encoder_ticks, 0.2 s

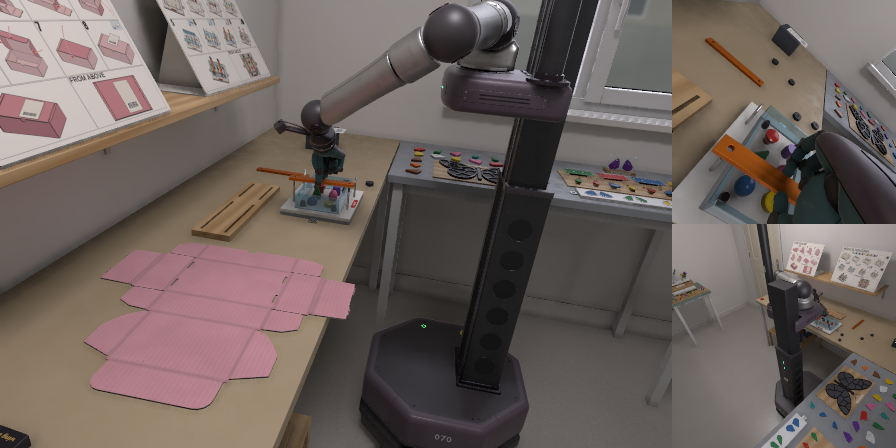R joints -73 93 -55 93 48 53 99, 432 106 861, -4 -3 -100, -4 -100 3, 9, tips 18 30 107, 18 62 109, 6 45 63, -10 43 56, -22 41 51. Torso joints 872. Base. Camera 188 1274 1294, 15 -90 -42, -98 -20 7
1220,3108,1428,3103,2588,2646,3171,9,18,30,107,18,62,109,6,45,63,-10,43,56,-22,41,51,872,0,0,2048

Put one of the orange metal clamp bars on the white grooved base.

1213,3107,1433,3112,2586,2621,3149,0,18,35,103,19,54,104,6,45,63,-10,43,56,-21,41,51,872,0,0,2048
